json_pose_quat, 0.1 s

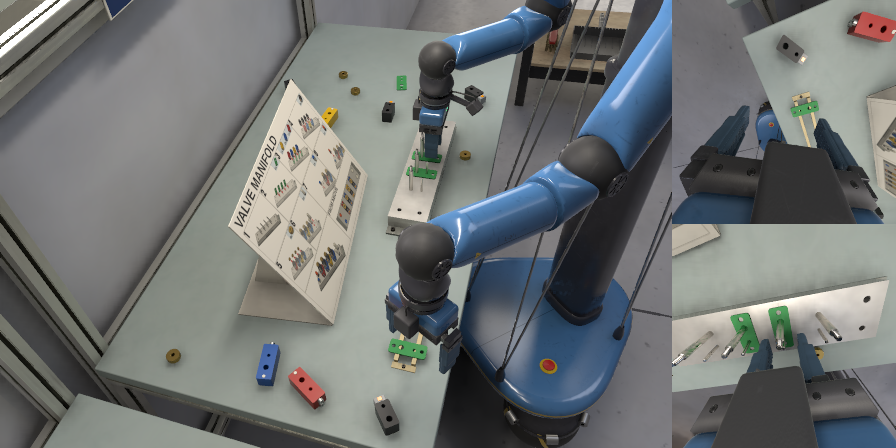R 284 -184 73, 0 0 -100, -69 -73 0, 38. L 597 276 140, 0 0 -100, 30 -96 0, 94. Base. Camera 866 688 953, -24 -64 -73, -90 43 -9
{"right": {"position": [0.284, -0.184, 0.073], "rotation": [0.001, -0.929, 0.369, -0.001], "gripper": 0.038}, "left": {"position": [0.597, 0.276, 0.140], "rotation": [0.001, 0.989, 0.150, -0.001], "gripper": 0.094}, "base": [0.000, 0.000, 0.000]}

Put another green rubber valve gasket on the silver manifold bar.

{"right": {"position": [0.288, -0.193, 0.116], "rotation": [-0.002, -0.936, 0.352, 0.002], "gripper": 0.045}}
